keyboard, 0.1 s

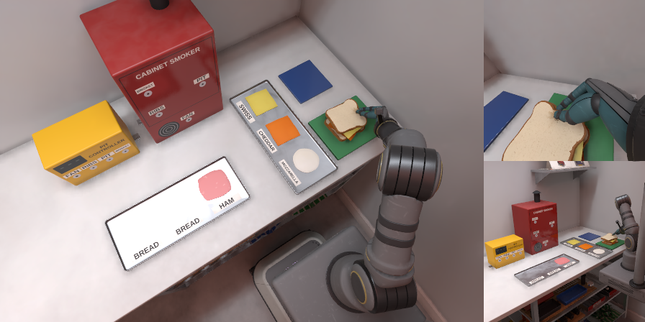R 394 799 508, -57 59 57, 79 18 59, 0, tips 12 31 105, 14 43 106, 5 37 57. Base. Camera 871, -1 93 38, 100 1 0

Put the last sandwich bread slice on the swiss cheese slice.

> r1 thumb 0 -7 1 index -1 9 2 middle 0 0 1
